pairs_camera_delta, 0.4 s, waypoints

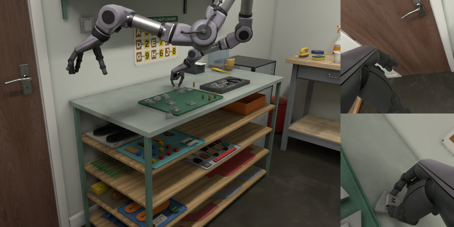R 38 -184 1948, -7 93 35, -98 -12 13, 7, tips 14 30 124, 22 62 125, 5 43 67, -11 40 59, -27 38 54. L -298 -158 1145, -1 94 35, 98 8 -19, 96, tips 15 12 123, 26 -105 124, 5 -106 125, -16 -106 122, -40 -102 103. Base. Camera 1389, 1 -94 -35

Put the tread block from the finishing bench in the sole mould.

R: position x=+1 y=-41 z=-15 rotation rx=+0.0 ry=-0.1 rz=+0.1 grip=-7 thumb thumb_x=+2 thumb_y=+9 thumb_z=-2 index index_x=-1 index_y=-9 index_z=-3 middle middle_x=+0 middle_y=+0 middle_z=-4 ring ring_x=+0 ring_y=+1 ring_z=-2 little little_x=+0 little_y=+1 little_z=-2 | L: thumb thumb_x=+0 thumb_y=+0 thumb_z=+0 | base forward=+0 left=+0 turn_left=+0.0
